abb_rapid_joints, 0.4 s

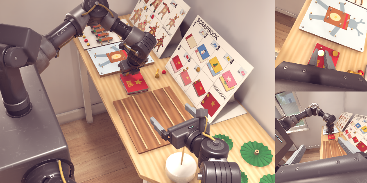R joints 58 42 -25 119 -60 26 -100, 460 -103 320, -3 98 -19, 100 4 3, 110. L joints 107 28 -134 89 -82 1 61, 547 438 50, -4 51 -86, 100 9 0, 20. Torso joints 632. Camera 60 -712 1078, 31 66 -68, 91 -42 1
T_ROB_R: MoveAbsJ [58.4,41.8,-25.4,118.9,-60.4,26.1,-99.9], vmax, fine, tool0;
T_ROB_R: g_MoveTo 110.0;
T_ROB_L: MoveAbsJ [107.0,28.2,-134.4,88.6,-81.7,1.2,60.7], vmax, fine, tool0;
T_ROB_L: g_MoveTo 20.1;
Set_torso [632.3];

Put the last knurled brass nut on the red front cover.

T_ROB_R: MoveAbsJ [58.5,41.8,-25.4,118.9,-60.4,26.1,-99.8], vmax, fine, tool0;
T_ROB_L: MoveAbsJ [107.6,28.4,-136.4,88.6,-80.0,1.6,60.3], vmax, fine, tool0;
T_ROB_L: g_MoveTo 17.2;
